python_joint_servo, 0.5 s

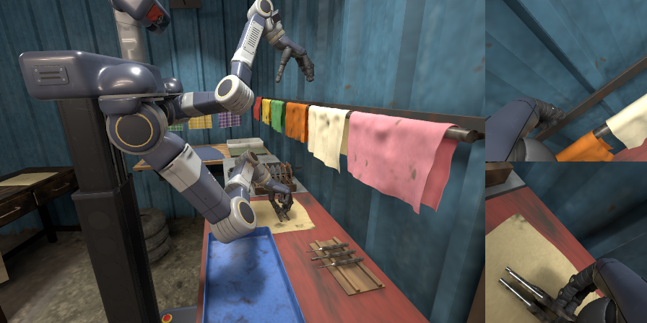R joints -6 38 -67 83 -4 -89 64, 459 70 845, 5 -14 -99, 100 6 4, 5, tips 14 37 123, 24 56 125, 6 58 125, -10 43 56, -22 42 51. L joints -41 102 34 76 -64 -115 -24, 521 116 1324, 0 0 -100, -100 0 0, 96, tips 15 12 123, 21 -106 124, 4 -106 125, -13 -107 122, -28 -104 102. Torso joints 611. Base. Camera 244 -713 1290, 9 95 -29, 99 -11 -5
right.servo_j([-0.106, 0.664, -1.167, 1.443, -0.076, -1.562, 1.124])
right.gripper.move(0.005)
right.move_thumb(0.014, 0.037, 0.123)
right.move_index(0.024, 0.056, 0.125)
right.move_middle(0.006, 0.058, 0.125)
right.move_ring(-0.010, 0.043, 0.056)
right.move_little(-0.022, 0.042, 0.051)
left.servo_j([-0.715, 1.788, 0.587, 1.323, -1.126, -2.015, -0.414])
left.gripper.move(0.096)
left.move_thumb(0.015, 0.012, 0.123)
left.move_index(0.021, -0.106, 0.124)
left.move_middle(0.004, -0.106, 0.125)
left.move_ring(-0.013, -0.107, 0.122)
left.move_little(-0.028, -0.104, 0.102)
torso.move(0.611)
base.move(0.000, 0.000, 0.000)

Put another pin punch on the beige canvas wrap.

right.servo_j([-0.103, 0.661, -1.169, 1.442, -0.079, -1.559, 1.125])
right.gripper.move(0.010)
right.move_thumb(0.014, 0.033, 0.123)
right.move_index(0.024, 0.058, 0.125)
right.move_middle(0.006, 0.061, 0.125)
right.move_ring(-0.010, 0.042, 0.056)
right.move_little(-0.021, 0.042, 0.051)
left.servo_j([-0.714, 1.789, 0.587, 1.321, -1.125, -2.015, -0.413])
